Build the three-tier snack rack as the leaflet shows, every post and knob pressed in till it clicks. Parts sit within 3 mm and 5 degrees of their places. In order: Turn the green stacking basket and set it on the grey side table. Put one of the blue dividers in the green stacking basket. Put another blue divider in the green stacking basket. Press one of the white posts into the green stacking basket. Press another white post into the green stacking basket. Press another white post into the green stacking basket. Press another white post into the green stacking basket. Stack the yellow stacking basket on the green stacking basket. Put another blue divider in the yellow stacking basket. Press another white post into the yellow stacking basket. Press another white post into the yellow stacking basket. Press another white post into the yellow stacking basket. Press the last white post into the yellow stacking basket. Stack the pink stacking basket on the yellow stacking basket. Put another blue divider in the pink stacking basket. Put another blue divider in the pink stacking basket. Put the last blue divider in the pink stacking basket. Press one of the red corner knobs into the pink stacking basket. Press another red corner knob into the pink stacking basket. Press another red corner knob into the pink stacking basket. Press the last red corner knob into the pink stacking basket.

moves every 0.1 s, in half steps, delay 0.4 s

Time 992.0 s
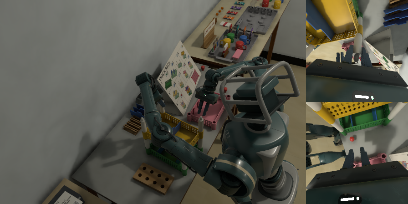C544 R534785508470587460421500561020e620750560 L485761511535592516462498592023e485726431

hold
hold
R499502504500500500508 L499498499
R498512528503498497500 L500482500
R497526557508494494500 L500462500
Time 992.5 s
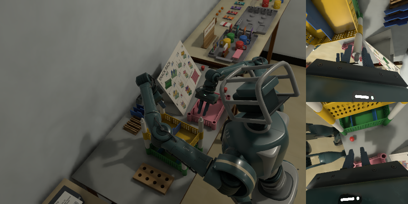C544 R534785508470587460421500561020e620750560 L486762510534593515462499592034e484727431

R494536581512492492500 L501446501
R493542594514492491500 L497440494
R492544598514492491500 L473458464500494500500
R492542598514492491500 L447482430500490500500
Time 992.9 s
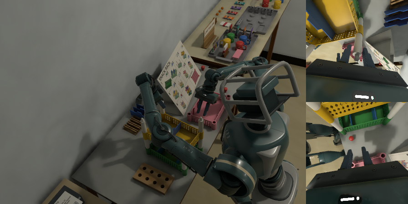C544 R534786510471587461420500560028e620750559 L485760510535593515462499592034e485726431

R490538591514492491500 L434496412501488499500
R493536582515494492500 L434496412501488499500
R493530567513496495500 L435496414499488499500
R495520550508496497500 L435496414499488499500
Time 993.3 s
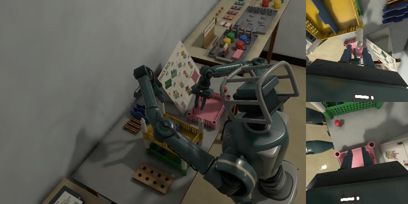C544 R533795530479592468417500555028e619752559 L483749507534593515460499592034e486721430

R498510526 L435496414500488500500
R499504507 L436494412500490500500e485496430
L436494412499490499500
R500500500 L435494414497488500500
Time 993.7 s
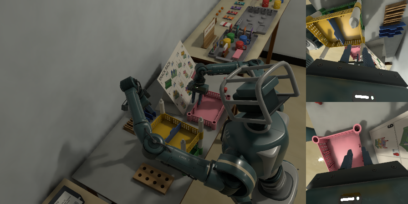C544 R532803548486596476414500551028e615754560 L469748488533592519452499588034e476721411

L435494417499488501500
L438494419500488500500
L450496430500490500500
L459498447500494500500
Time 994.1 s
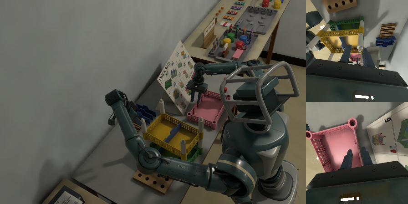C544 R531805551487596477413500550028e614754560 L454747469532592522445499583034e472722396

L476498470499496501500
hold
hold
hold
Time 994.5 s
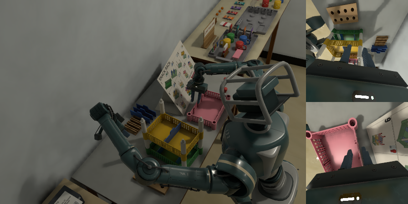C544 R531805551487597477413500550028e615754560 L441746452529592525437499578034e471722386

hold
hold
R499510501
R497522503
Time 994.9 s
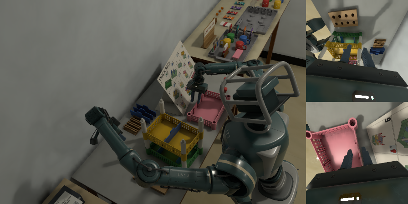C544 R532805551487596477413500550028e615754560 L438746448528593525436499577034e471722384

R496524502
R497516500
R500508500
hold
hold
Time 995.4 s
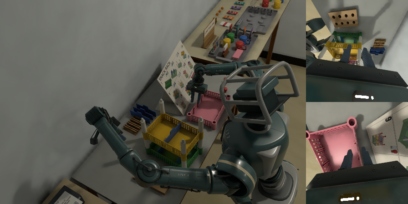C544 R531807552487596477413500550028e614755560 L438746448528593525436499577034e471722384

hold
R500524500
R500546500
R500548500499500499500e496508499
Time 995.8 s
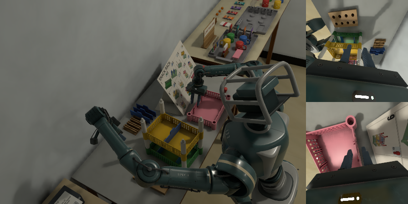C544 R531809552487597477413500550028e614756560 L438746448528593525436499577034e471722384

R499536501e496506499
R499520501e497502500
hold
hold
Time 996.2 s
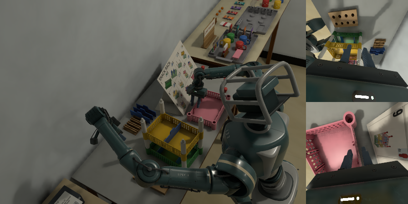C544 R531816552487596477413500550028e614757559 L438746448528593524436499577034e471722384

hold
R500500500500500500472
hold
hold
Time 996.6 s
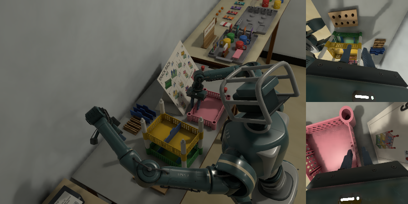C544 R531819552487596477413500550028e613758559 L438746448528593525436499577034e471722384

hold
hold
hold
R500494500
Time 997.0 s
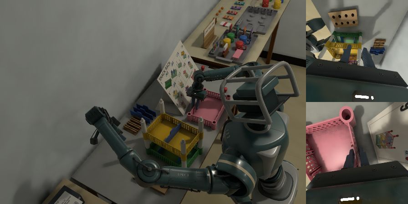C544 R531819552487596477413500550012e613758559 L438746448528593525436499577034e471722384

R501482499
R499458499500508500500
R500428500501522499500
R499406501501532499500
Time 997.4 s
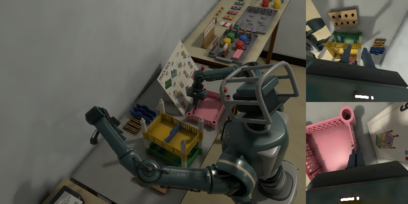C544 R531819552487596477413500550003e613758559 L438746448528593525436499577034e471722384

R499398501499534499500
R500398500499534499500
R501398501500536500500
R500396503501536499500
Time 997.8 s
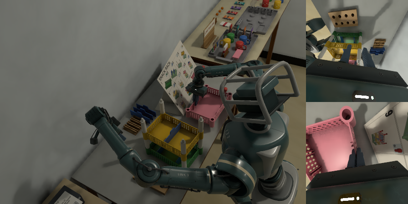C544 R531808552484597479420500559002e615755560 L438746448528593524436499577034e471722384

R499396501501536499500
R497398500500536500500
R499398501500536500500
R497400494499536499500e472464501
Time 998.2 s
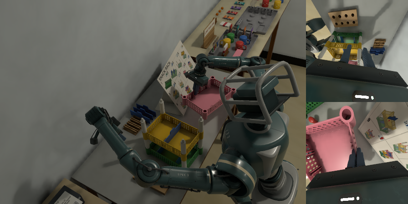C544 R531785552479596484439500579002e616750560 L438746448528593524436499577034e471722384

R492404479499536499500
R483416460500536500500e456456498
R475432439500536500500e456450495
R470450424500536500500e457444491
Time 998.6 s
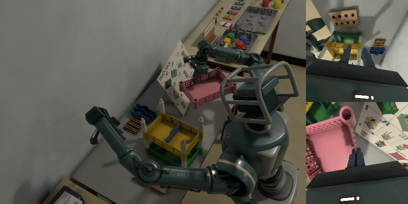C544 R530762553476597491463500593002e612744561 L438746448528593524436499577034e471722384

R465468414500536500500e450446487
R462478408497536500500e448444483
R462482408497536500500e442446477
R463482410497534500500e441444470
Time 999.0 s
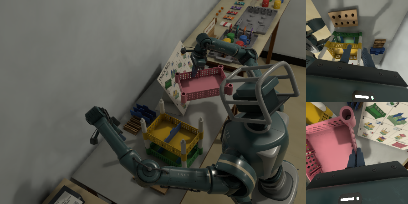C544 R526745542474597498490499599002e603734560 L438746448528593524436499577034e471722384

R463484407497534500500e440440462
R465482408499536501500e434442454
R463482407500536500500e430448447
R463488413497534500500
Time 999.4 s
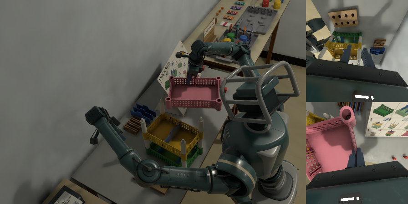C544 R517741522475597505518499598002e591721557 L438746448528593524436499577034e471722384

R466496418497532500500
R476506435499528501500
R485520457499520501500
R492522479497512500500
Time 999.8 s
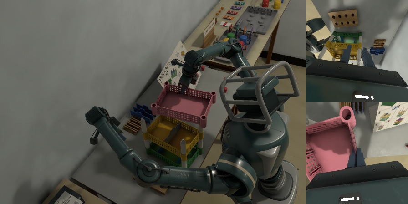C544 R509737502477597512544499590002e576709546 L438746448528593524436499577034e471722384

R497512492497506500500
hold
hold
hold
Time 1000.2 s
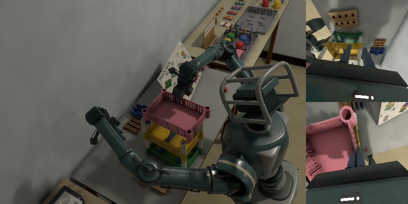C544 R504740490480597516560499580002e565704536 L438746448528593525436499577034e471722384

hold
R491502513
R480504525
R477506528497500500500 L500500500
R483508522
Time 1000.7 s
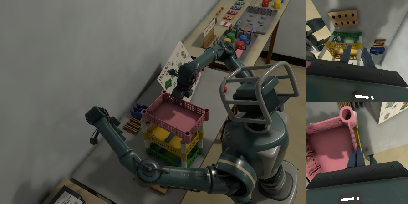C544 R504741489480597516561500579002e564704536 L438746448528593525436499577034e471722384

R488510516499500501500
R492512512
R496516504
R500520500
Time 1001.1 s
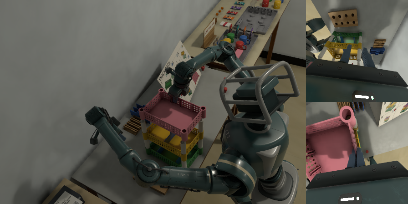C544 R500742494480597515561500579002e564706537 L438746448528593525436499577034e471722384

R500520500
R500516500
hold
R500502497499500501500
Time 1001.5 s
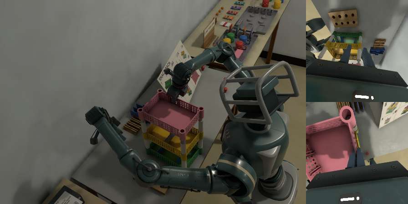C544 R499746496480597516561500579002e564708539 L438746448528593525436499577034e471722384

hold
hold
R500482500
R500470500
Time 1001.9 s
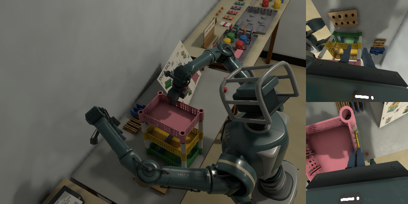C544 R499749496480597516561500579002e564709539 L438746448528593525436499577034e471722384

R501492499
R500524500
R499534501
R500526500
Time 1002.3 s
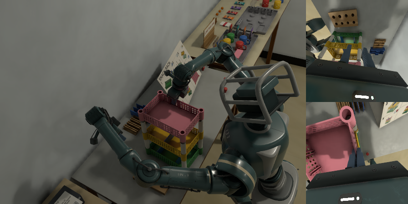C544 R499746496479597515561501579002e564709539 L438746448528593525436499577034e471722384

R501512499
hold
hold
R500504500500500500525
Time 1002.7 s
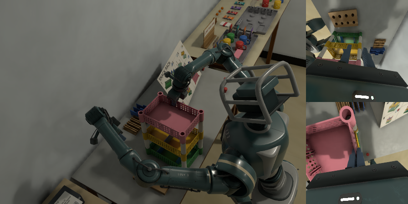C544 R499751496479597515561500579002e564710540 L438746448528593524436499577034e471722384

hold
hold
hold
hold
hold
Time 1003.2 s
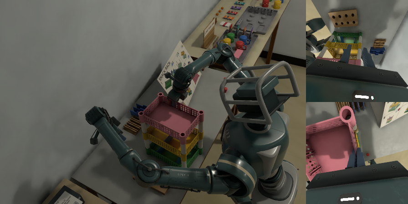C544 R499751496479597516561500579007e564711540 L438746448528593525436499577034e471722384

R500494500
R500462500
R499428504500500500492
R493426529503498503500
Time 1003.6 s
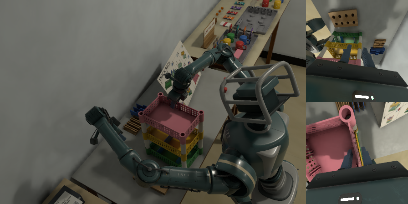C544 R499752496479597515561500579027e564711540 L438746448528593525436499577034e471722384

R486446557505498507500
R481484580506500508500
R479518592508500510500e533518532
R478536596508500510500
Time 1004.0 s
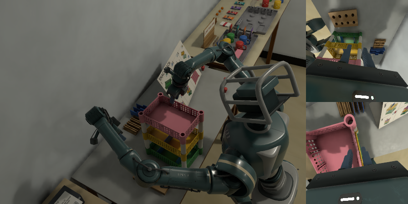C544 R499741497479596516561501579022e564708539 L438746448528593525436499577034e471722384

R478538596508500510500
R473540592508498510500
R466542588508498510500
R453542581505500510500
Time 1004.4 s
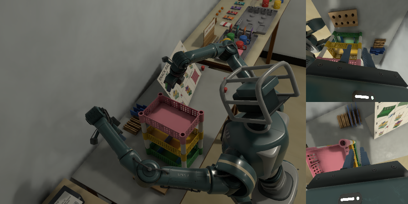C544 R494740515473594520560500580019e570708543 L438746448528593525436499577034e471722384

R440544572505500510500
R426542557508500510500
R416538545508500510500
R407536534508498510500
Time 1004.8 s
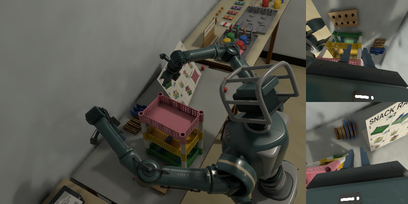C544 R488749535466591525559500580019e575716549 L438746448528593525436499577034e471722384

R404536529508498510500
R402536527506500511500
R404538526506500511500
R406544526506498511500
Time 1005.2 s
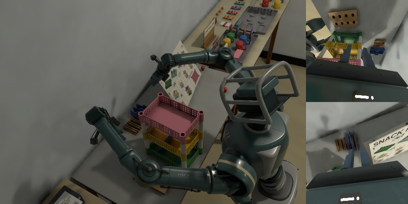C544 R472758548460587529559500581019e568722548 L438746448528593525436499577034e471722384

R412552522506498511500
R433568517506500511500
R459584509509500511500
R496590502509500511500
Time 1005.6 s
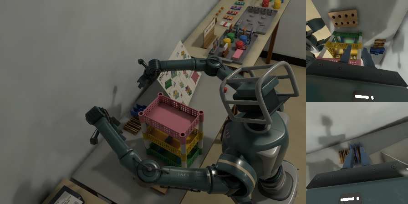C544 R451767555454583533558500581019e553728539 L438746448528593524436499577034e471722384

R527588495506500511500
R546576494505500510500e552518561
R551564492503498508500e553512554
R541552491503498506500e537510536
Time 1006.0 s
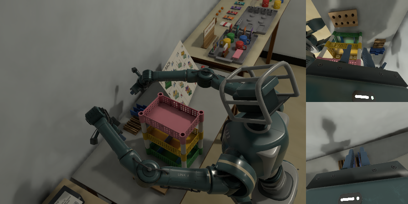C544 R440783558449577537558499582019e543738529 L438746448528593525436499577034e471722384

R525542493502500504500
R511522497
R503506500501500501500
hold
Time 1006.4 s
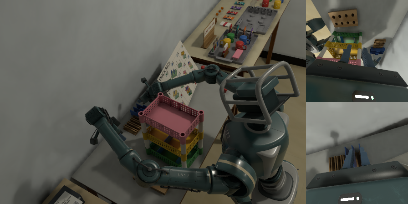C544 R449798557443572540557500582019e553743541 L438746448528593525436499577034e471722384

R500500497
hold
hold
hold
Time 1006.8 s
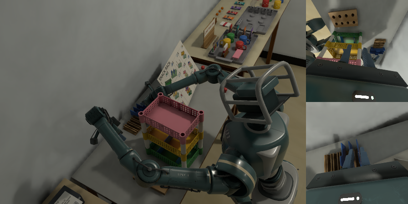C544 R451802557442570541557500582019e556745544 L438746448528593525436499577034e471722384

hold
R500520503
R502542504500502497500
R501550501
R500544500500500500500
R500536500
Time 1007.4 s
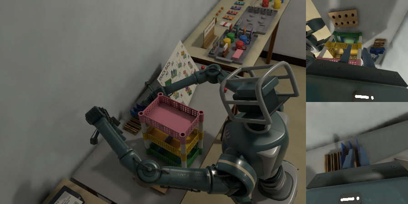C544 R451803556442570540557500582019e556745544 L438746448528593525436499577034e471722384

R500526500
R500512500
hold
hold
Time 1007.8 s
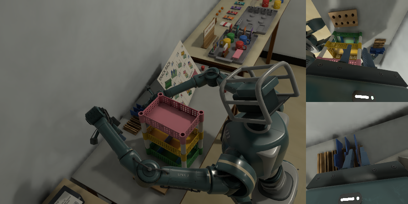C544 R452812557443571541558500582019e555750542 L438746448528593525436499577034e471722384

R500502500500500500480
hold
R500500500
hold
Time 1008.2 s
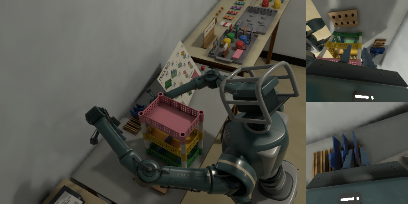C544 R452815557443571541557500582019e555752542 L438746448528593525436499577034e471722384

R500494500
R500470500
R499442499500498500500
R495414490500486500500
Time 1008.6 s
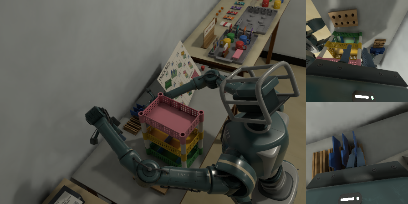C544 R452816557443571541557500582003e555752542 L438746448528593525436499577034e471722384

R489402479500474500500
R480402463500468500500e510448507
R472408445500466500500
R464420429500466500500
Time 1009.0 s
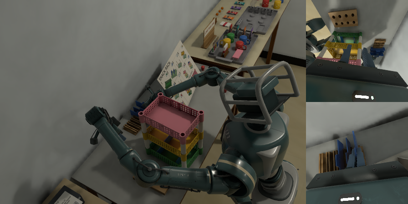C544 R451807556442571539556500583003e556749543 L438746448528593525436499577034e471722384

R459432420500468500500
R458438416500468500500
R456438414499466501500
R456440414499466501500
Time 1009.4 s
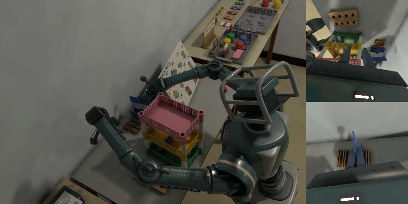C544 R446786547434571525535499594003e558739545 L438746448528593525436499577034e471722384

R458440413500466500500
R462438414500468500500
R472436415500468500500
R493430418501466501500
